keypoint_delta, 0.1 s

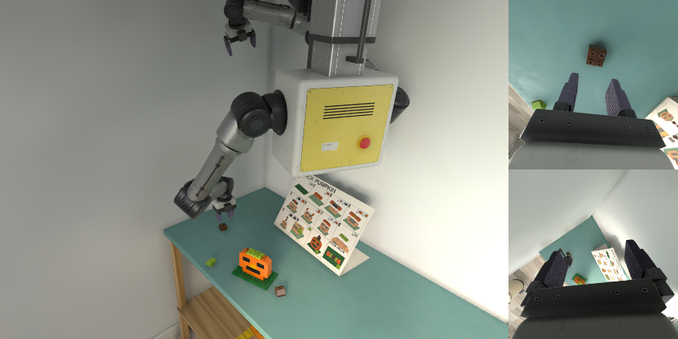R -51 141 1421, 12 85 52, 91 -30 28, 94. L -119 868 1249, 0 100 0, 87 0 49, 46. Base. Camera 947, 1 44 90, 100 -2 0

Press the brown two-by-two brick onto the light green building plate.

R500500500500501500500501500 L490517520499501499497499502 B500500500
